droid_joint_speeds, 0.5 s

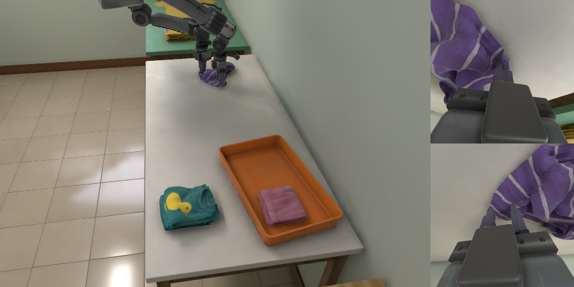R joints 56 17 -94 68 -63 -24 -35, 450 -97 34, 0 0 -100, 16 99 0, 36. L joints 15 6 -28 72 -55 -76 -72, 421 82 14, 0 0 -100, -47 88 0, 2. Torso joints 567. Base. Camera -240 -1597 933, 31 71 -63, 92 -40 0

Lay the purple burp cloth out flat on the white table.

[-0.01, -0.05, -0.01, -0.07, 0.03, 0.01, -0.04, 0.62, 0.00, 0.00, 0.00, 0.00, 0.00, 0.00, 0.00, 0.95, 0.000, 0.000, 0.000, 0.000]
